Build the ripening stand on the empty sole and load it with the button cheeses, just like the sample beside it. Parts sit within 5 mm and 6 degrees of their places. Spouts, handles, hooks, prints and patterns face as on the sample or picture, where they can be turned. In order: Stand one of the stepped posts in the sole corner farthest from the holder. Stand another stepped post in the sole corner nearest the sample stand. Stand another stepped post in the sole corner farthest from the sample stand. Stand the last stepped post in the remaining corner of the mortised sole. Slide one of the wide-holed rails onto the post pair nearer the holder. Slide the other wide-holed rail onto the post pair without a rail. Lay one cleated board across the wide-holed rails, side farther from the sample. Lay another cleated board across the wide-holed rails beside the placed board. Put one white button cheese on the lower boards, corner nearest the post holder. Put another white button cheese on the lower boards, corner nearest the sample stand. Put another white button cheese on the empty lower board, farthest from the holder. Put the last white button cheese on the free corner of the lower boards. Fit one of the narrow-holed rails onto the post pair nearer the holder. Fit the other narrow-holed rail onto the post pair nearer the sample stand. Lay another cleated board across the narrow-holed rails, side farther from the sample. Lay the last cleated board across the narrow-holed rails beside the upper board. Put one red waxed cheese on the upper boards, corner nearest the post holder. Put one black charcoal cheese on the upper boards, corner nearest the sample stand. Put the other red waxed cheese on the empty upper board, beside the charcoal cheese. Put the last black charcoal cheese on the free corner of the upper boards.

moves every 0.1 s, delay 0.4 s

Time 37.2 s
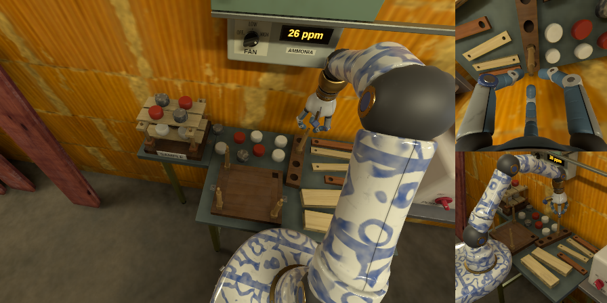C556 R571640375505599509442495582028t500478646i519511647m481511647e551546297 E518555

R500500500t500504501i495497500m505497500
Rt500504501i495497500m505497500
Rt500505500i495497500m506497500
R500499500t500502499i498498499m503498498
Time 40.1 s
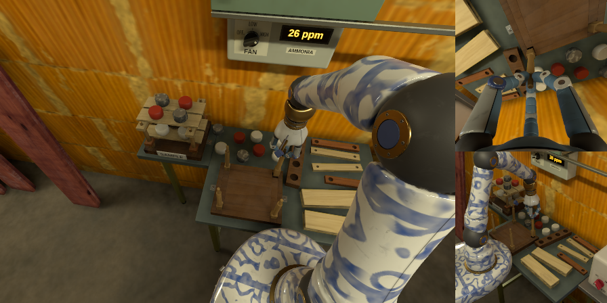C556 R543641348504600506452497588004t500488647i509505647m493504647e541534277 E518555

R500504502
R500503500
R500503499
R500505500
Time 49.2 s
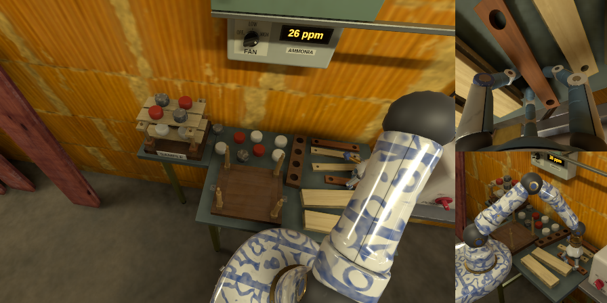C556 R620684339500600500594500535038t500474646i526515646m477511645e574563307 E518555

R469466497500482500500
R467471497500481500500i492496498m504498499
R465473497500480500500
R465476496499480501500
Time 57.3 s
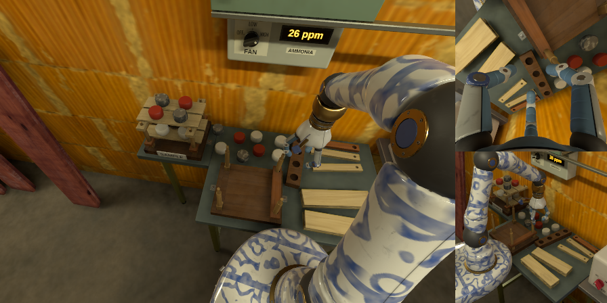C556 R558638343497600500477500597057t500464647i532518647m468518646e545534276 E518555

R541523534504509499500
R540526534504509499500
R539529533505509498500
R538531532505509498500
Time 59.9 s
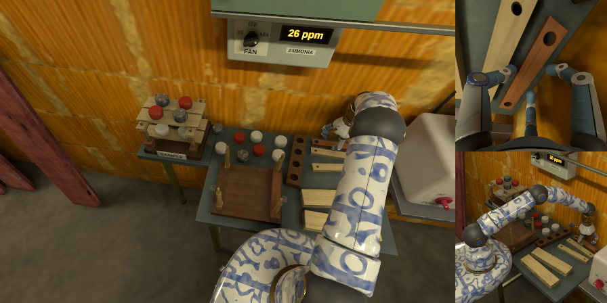C556 R613682390503599514520486597057t500464647i532518647m468518646e573584320 E518555

R500505503
hold
hold
R500501500
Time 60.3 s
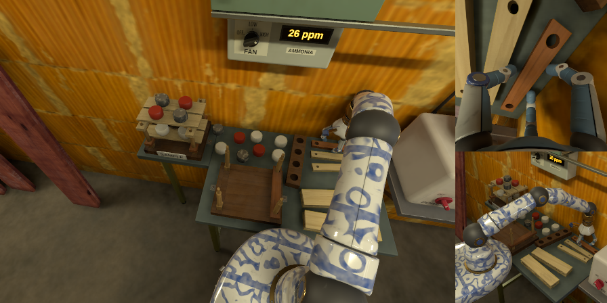C556 R612683387501600504520496598057t500464647i532518647m468518646e573587321 E518555

hold
Rt500503500i497499500m502499500
Rt500509500i492496500m507496500
Rt500511500i490494500m510494500
Rt500503499i496498499m504498499
Rt500505498i494496497m506496498
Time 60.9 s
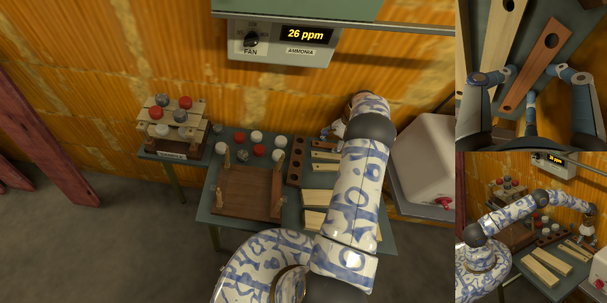C556 R612684388500600503521497598057t500464647i532518647m468518646e573590322 E518555

hold
R500499500t500507498i494496498m505496498
R500491500i497496499
R500481500500499500500
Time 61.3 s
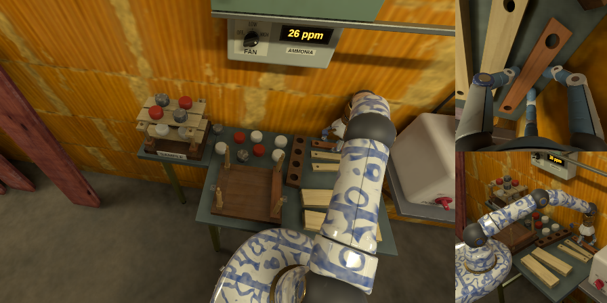C556 R612684388500600503521497598042t500470647i525515647m475515647e573590322 E518555

R498468499m502496499
R494458498499498500500e489476494
R486453494500495500500
R477453490500491500500
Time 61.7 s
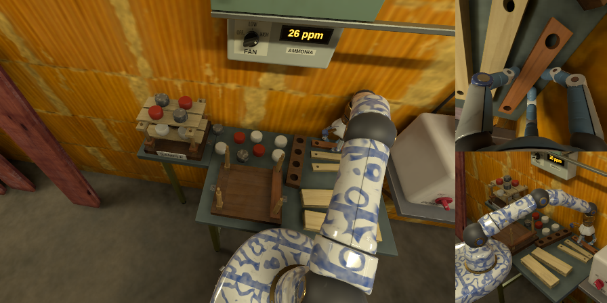C556 R612683387500600503521497598038t500471646i521514645m478514645e573589322 E518555

R469457486499488500500i499495500m501496500
R463462483499486500500
R459467482499484500500
R456471480499483500500
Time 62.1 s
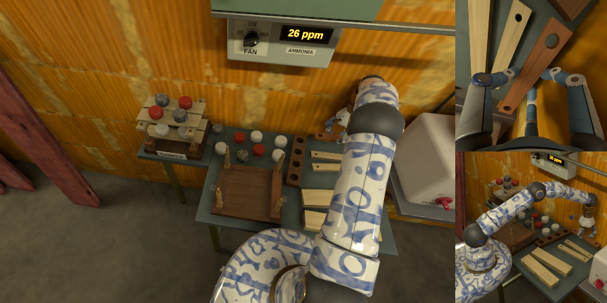C556 R610667386501600503516497599037t500471646i521514645m479514645e569578319 E518555

R454475479499483501500i499495499m500495499
R453477478499482501500
R453480479499482500500
R451482479499482500500
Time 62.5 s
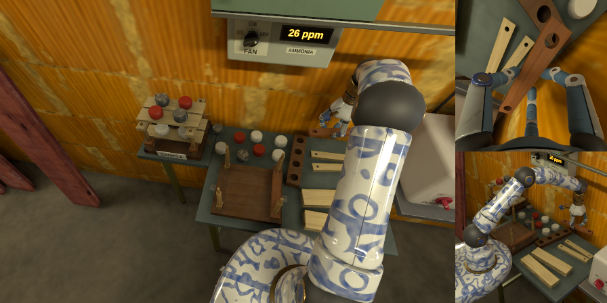C556 R595650380501600503497497600038t500470646i521514646m479514646e560560310 E518555

R451484478499482501500i497497498m503497498
R451485477500481501500
R450488477500480500500
R450490478499481500500
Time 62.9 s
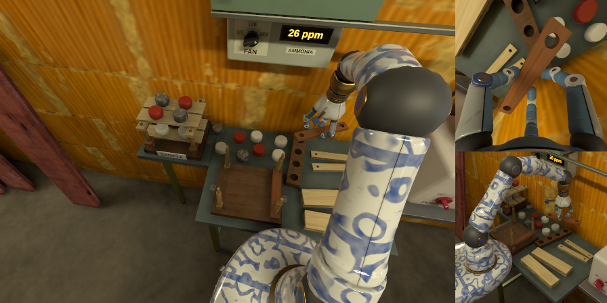C556 R577641372500600503474497597038t500470646i521514646m478514646e551547298 E518555

R450493478499481500500i499496499m501497499
R450494477499481501500
R449496477499481501500
R450498478499481500500
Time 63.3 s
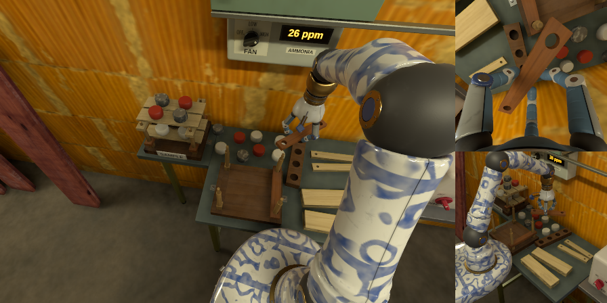C556 R554634362499600503446497584036t500470646i520514645m480514645e544538287 E518555

R450499477499481500500
R450500477500481501500i500496499
R450503477500481501500m500496499
R451505478499481501500
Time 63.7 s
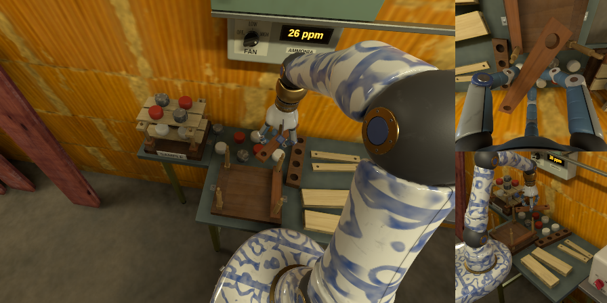C556 R535632353498600502427497568036t500470646i520514645m480514645e539534278 E518555

R453507479499482501500
R457510480500484501500i498497499m502497499
R471511486500489500500
R485511493500494500500
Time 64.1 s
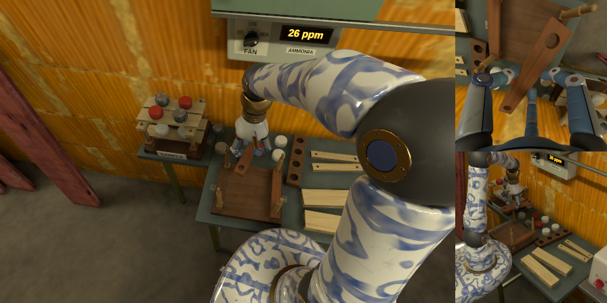C556 R513632344498600502411498545036t500470646i520514645m480514645e535533274 E518555

R494507498500497501500
R498503499
hold
hold
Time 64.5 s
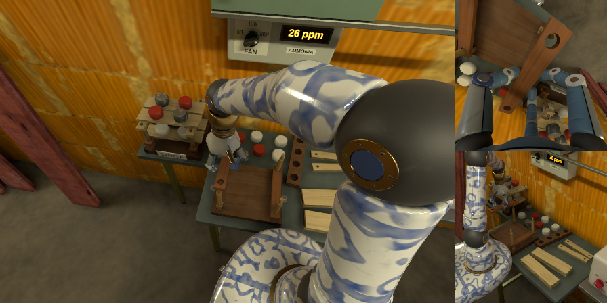C556 R493637335498600501402498520036t500470646i520514645m480514645e531534275 E518555

hold
hold
hold
R501503500500500498500
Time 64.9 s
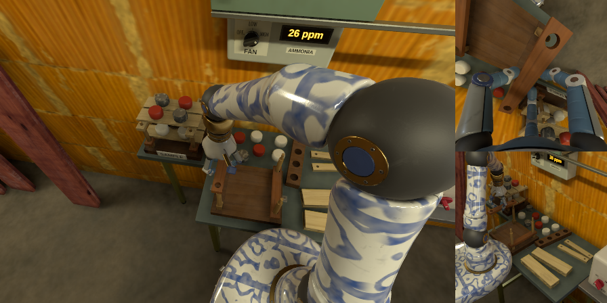C556 R491639334497600501402497517036t500470646i520514645m480514645e530534276 E518555

R501508500500500496500
R501516500
R501522499
R501518499
R500511500
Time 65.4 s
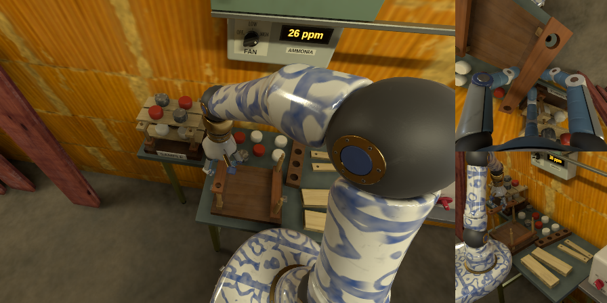C556 R491640334499600501402499518036t500470646i520514645m480514645e530534276 E518555

R500507500
R500506500
R500504500
R500503500
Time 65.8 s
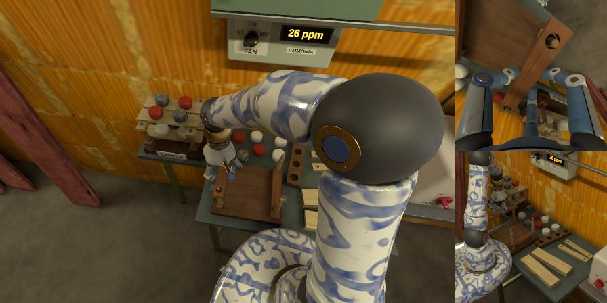C556 R491647334501600500402501517036t500470646i520514645m480514645e528536280 E518555

hold
hold
hold
R501508500
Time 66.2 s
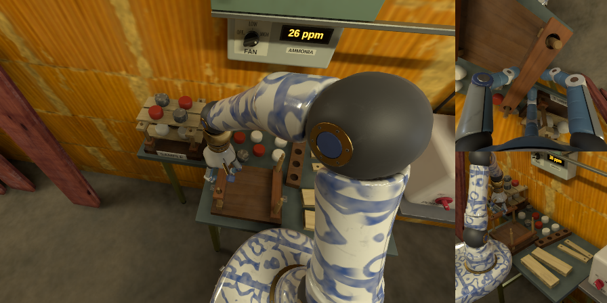C556 R491650334501600501402501517036t500471646i520514645m480514645e528537281 E518555

R501518500
R500527500
R500532499500500499500
R501534499e486513517
R501532499
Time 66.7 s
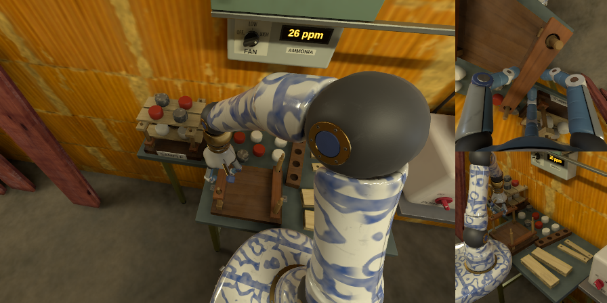C556 R491651334501600501402501517036t500471646i520514645m480514645e527538283 E518555

R500523499
R500514500
R500508500
R500504500
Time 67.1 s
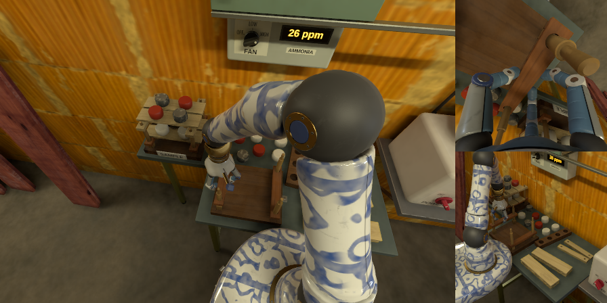C556 R491663334502600500402502517036t500471646i520514645m480514645e523542290 E518555

hold
R501501500
hold
hold
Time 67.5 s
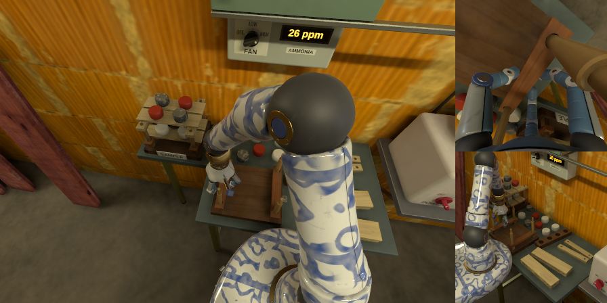C556 R491672334502600500402502517036t500471646i519514645m480514644e520546294 E518555

R500500500t500504499i500497500m500497500
R500499500t500501500i500499500m500499500
Rt500499500i501500500m499500500
Rt500499500i501501500m499501500
Rt500498500i502501500m498501500
R500498500t500498500i503501500m497501500
R500488500t500495500i507503501m494502501
R500476500t500489500i513505501m488505501
R500462500t500485500i517507502m483507502
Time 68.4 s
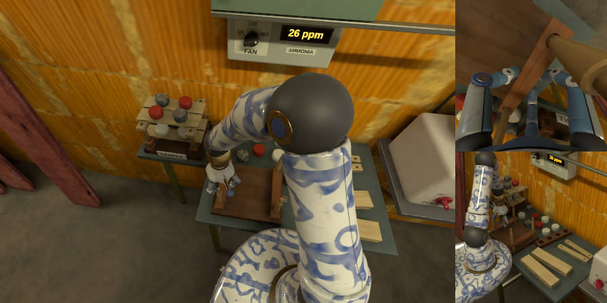C556 R491672334502600501402501517037t500470647i519515645m480515644e520546294 E518555

R501451500500501500500t500483500i519508501m481509501
R505446500500502500500t500483500i518509501m482509501
R511447499499504500500t500489500i512506500
R524452499499509500500t500495500
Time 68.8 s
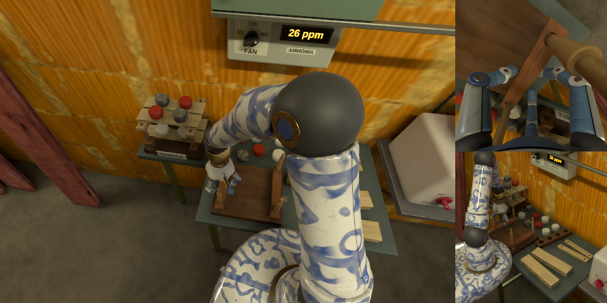C556 R491667334502600501402501517051t500463647i527518646m474518645e522543291 E518555

R536460498499514500500
R544473497499517500500
R548484497500519500500
R550494497500520500500
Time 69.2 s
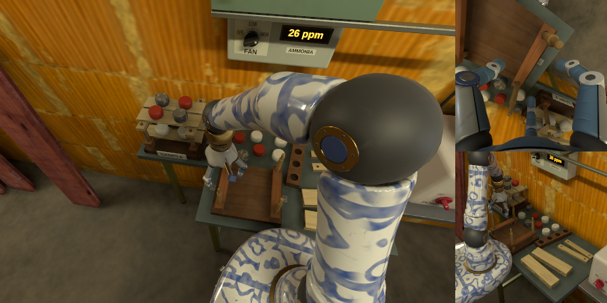C556 R494645334501600501402501521096t500443647i548528647m452528647e529535278 E518555

R551499497500520500500m499500500
R551505497499520499500
R550509497499520499500
R550512497500520499500
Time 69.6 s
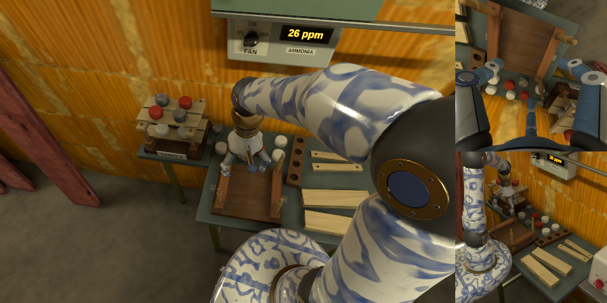C556 R511633333501600501410500543099t500442647i550529647m450529647e536531266 E518555

R550514497500519499500
R550516496500519499500
R550519497500520499500
R550521497500520500500
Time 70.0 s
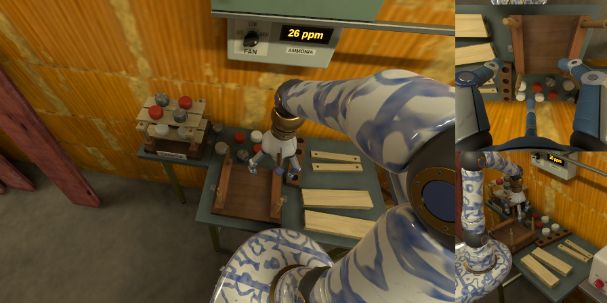C556 R533634331500600500426500568100t500442647i550529647m450529647e540530262 E518555

R551523497500519500500
R550526497500519499500
R549528497500519499500
R548530497500519499500
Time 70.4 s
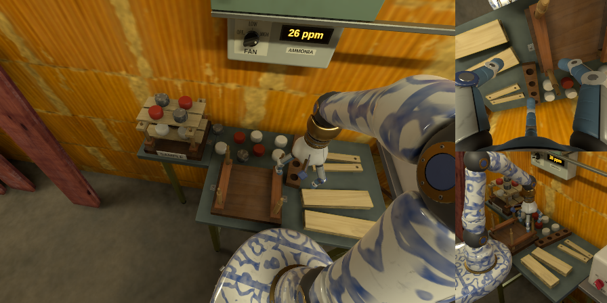C556 R554641329500600500449500586100t500442647i550529647m450529647e543531265 E518555

R546532496501518499500
R542534497501516499500e520518531
R536535498500514499500
R523529499500509499500
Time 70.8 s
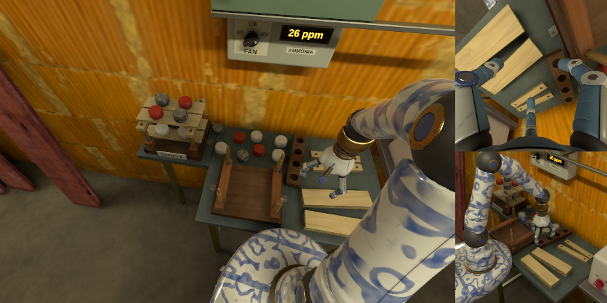C556 R573651328499600499472501596100t500442647i550529647m450529647e550534276 E518555

R511521499501505499500
R504512500
R501505501
hold
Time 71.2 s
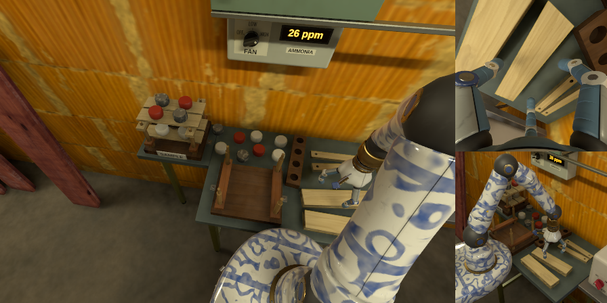C556 R594667326499600500500500600100t500442647i550529647m450529647e559542289 E518555

hold
hold
R500500500
hold
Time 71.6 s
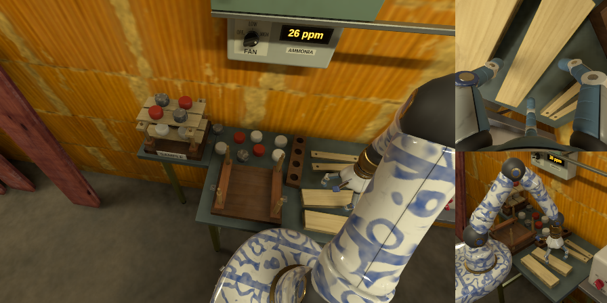C556 R597673326500600500504500600100t500442647i550529647m450529647e563545292 E518555

hold
R501506501
R501512502
R500512501
R499510500
R500506500500500500500
hold
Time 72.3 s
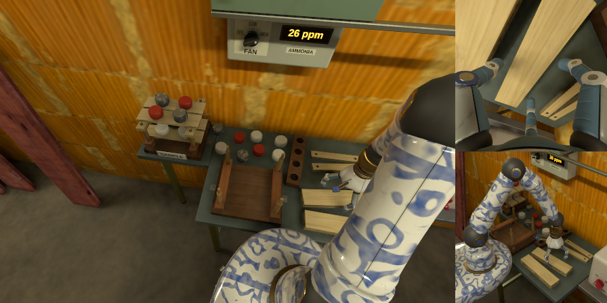C556 R597673326500600500504500600100t500442647i550529647m450529647e563546293 E518555

hold
hold
Rt500506500i496497500m504498500
Rt500511500i491495500m509495500
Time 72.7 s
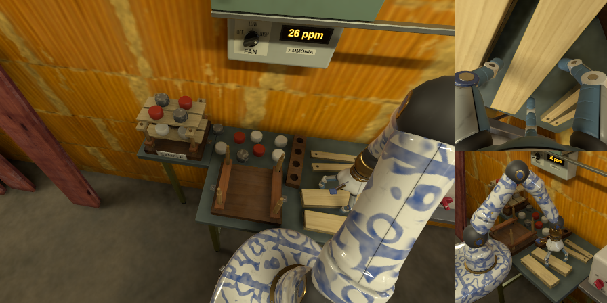C556 R597678327500600500504500600100t500442647i550529647m450529647e565548296 E518555

Rt500511500i490494500m510494500
Rt500507500i496498500m509495500
Rt500493500i501500500m504497500
Rt500500499i498498500m500499500
Rt500506499i493495499m503497499
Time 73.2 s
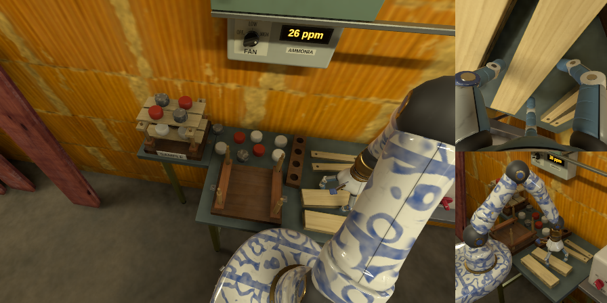C556 R597679327500600500504500600090t500448647i546527647m453527647e565548296 E518555

Rt500509499i492495499m506496499
R499495500t500508500i493495499m507496499
R498486500t500508499m506495499
R491475500i497496499m504494499
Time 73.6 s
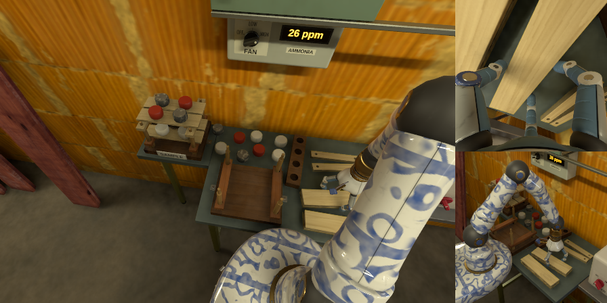C556 R597678327500600500504500600083t500448647i542525647m460524647e565548296 E518555

R480467500500501500500i498495499m502494499
R469463500
R461463500499502500500
R457464499499503500500
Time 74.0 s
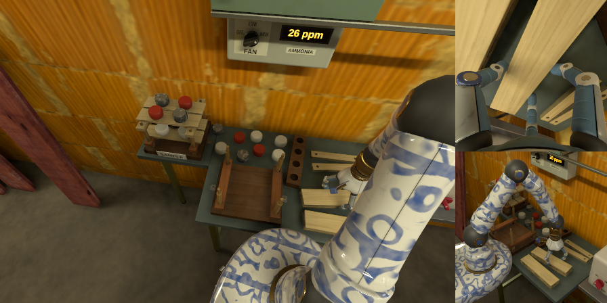C556 R597676327500600500504500600074t500450647i536523646m464523646e564547294 E518555

R454466500i500495500m501494500
R451468500500502501500
R450470499499503501500
R449472499499503501500
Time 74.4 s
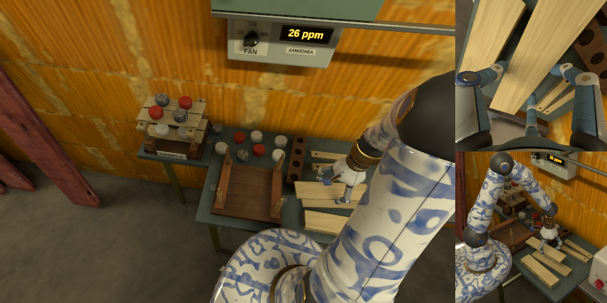C556 R585661327501600500506500600074t500450646i536523646m464523646e552538284 E518555

R448475500500502501500
R446479500500502501500i500495500m500494500
R445483500499503501500
R444489500499503501500
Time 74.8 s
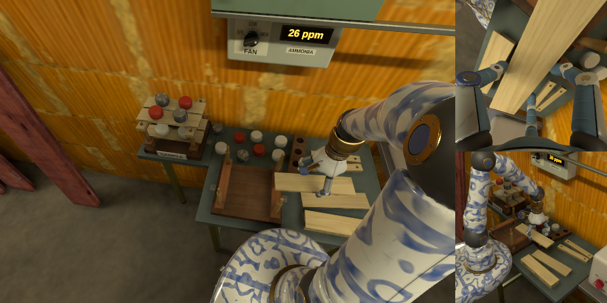C556 R567649327501600500509500600074t500450646i536523646m464522646e544531269 E518555

R444498500500503501500
R450511499
R460526499500502501500
R474539500
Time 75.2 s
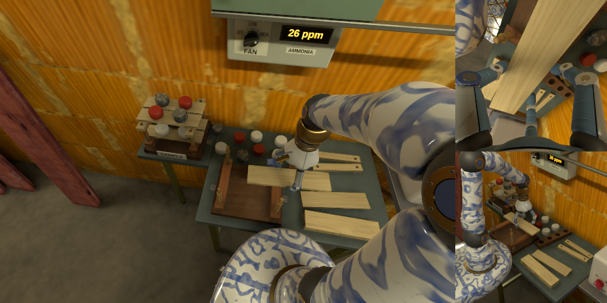C556 R545639327501600500513500599074t500450646i536523646m464522647e541530260 E518555

R487548500
R495545500
R499533500
R500519500500500500500
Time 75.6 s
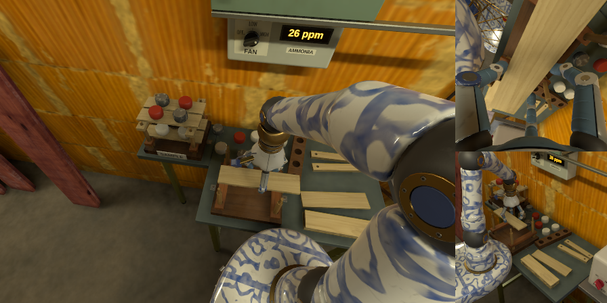C556 R522642327501600500517500599074t500450646i536523646m464522647e537530264 E518555

R500509499
hold
hold
hold
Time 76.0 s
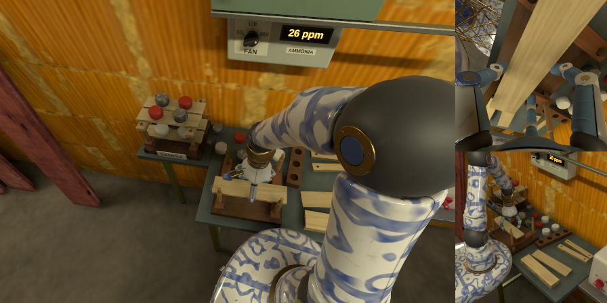C556 R518660327500600500518500598074t500450646i536523646m464522647e532535277 E518555

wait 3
R502507501502500501500
R502513502503499501500
R502513501
R501511500
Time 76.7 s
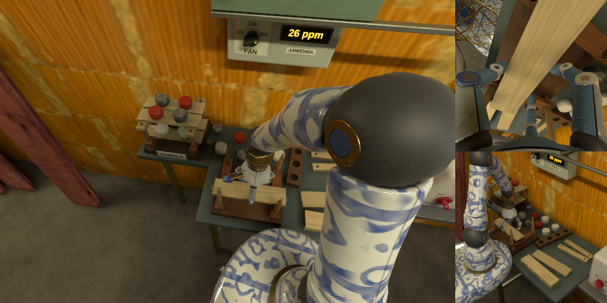C556 R518662327500600500518500598074t500450646i536523646m464522647e531535279 E518555

R500508500
R500504500
R500502500
hold
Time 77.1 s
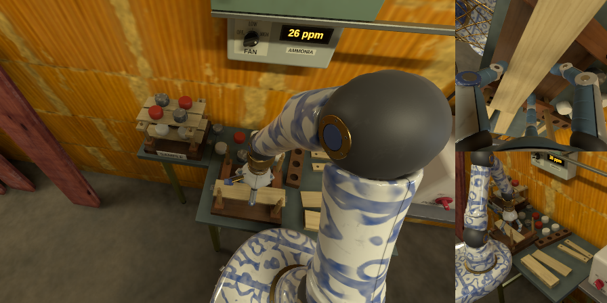C556 R518666327499600502517498599074t500450646i536523646m464522647e530537282 E518555

R500501500
hold
hold
Rt500504500i501497500m501497500
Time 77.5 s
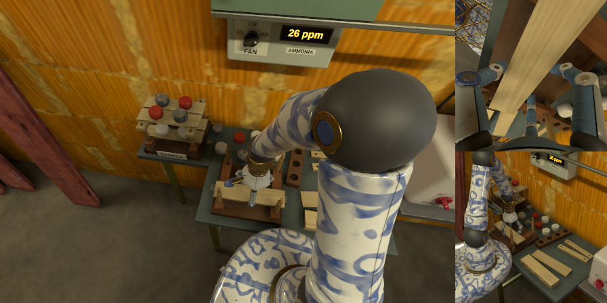C556 R518669327499600502517498599074t500450646i536522646m464522647e530538284 E518555

R500500500t500499500i500500501m500500501
Ri501500500m499500500
Rt500499500i502501500m498501500
Rt500498500m497501500
R500497499t500497500i503501500m497501500
R500488500t500492500i511505500m489505500
R500476500i512506500m489506499
